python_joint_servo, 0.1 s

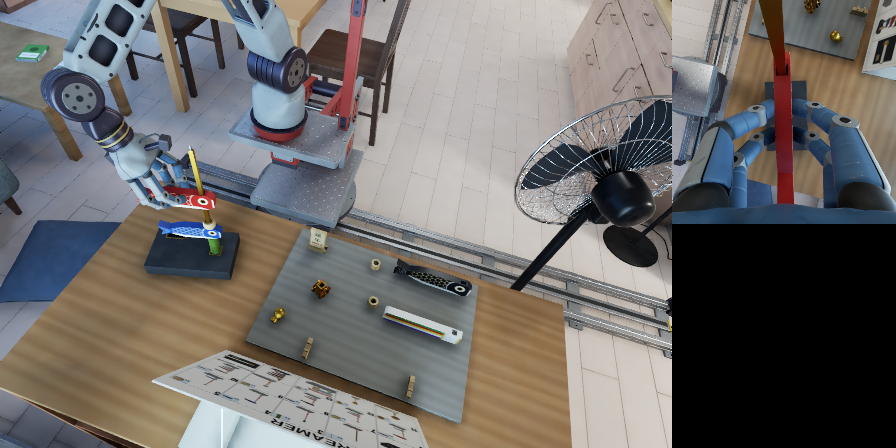R joints 14 24 102 23 70 -40, 796 -27 228, -13 42 -90, 97 25 -2, 12, tips 19 -14 145, 18 14 145, -18 14 145, -18 -14 145. Torso joints 331. Base. Camera 1245 404 854, -62 -12 -78, -30 95 9
arm.servo_j([0.248, 0.420, 1.778, 0.409, 1.218, -0.696])
arm.gripper.move(0.012)
arm.move_thumb(0.019, -0.014, 0.145)
arm.move_index(0.018, 0.014, 0.145)
arm.move_middle(-0.018, 0.014, 0.145)
arm.move_ring(-0.018, -0.014, 0.145)
torso.move(0.331)
base.move(0.000, 0.000, 0.000)

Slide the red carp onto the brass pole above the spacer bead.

arm.servo_j([0.245, 0.453, 1.813, 0.416, 1.148, -0.722])
arm.gripper.move(0.000)
arm.move_thumb(0.019, 0.005, 0.136)
arm.move_index(0.018, -0.015, 0.130)
arm.move_middle(-0.018, -0.013, 0.131)
arm.move_ring(-0.018, 0.015, 0.130)
